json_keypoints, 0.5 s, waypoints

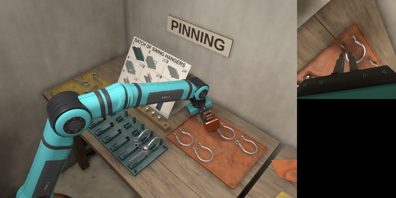R 948 -61 32, 28 -3 -96, 92 -27 27, 15. Base. Camera 258 -609 900, 42 62 -66, 83 -56 0
{"arm": {"points": [915.2, -57.8, 147.6, 932.3, -56.6, 27.6, 964.3, -66.1, 37.0]}, "base": [0.0, 0.0, 0.000]}

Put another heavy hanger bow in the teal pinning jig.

{"arm": {"points": [917.5, -55.8, 135.4, 935.1, -56.1, 15.4, 967.0, -65.5, 25.1]}, "base": [-0.1, 0.2, 0.000]}
